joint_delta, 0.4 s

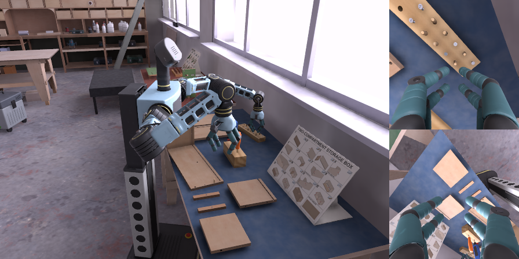R joints 140 82 -105 111 -70 115 53, 367 -373 1226, 6 3 -100, -94 34 -4, 41, tips 19 -28 131, 19 28 131, -19 28 131, -19 -28 131. L joints 88 56 -104 67 -85 75 -1, 545 421 935, 1 0 -100, 98 -20 1, 16, tips 18 16 131, 19 -16 131, -19 -16 131, -19 16 131. Torso joints 758. Base. Camera 394 -1294 1735, -13 89 -43, 99 14 -1

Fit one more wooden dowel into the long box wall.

R498497498496499498498501t500500500i500500500m500500500r500499500 L498495500493501500498500t500500500i500501500m500500500r500500500 B500500500
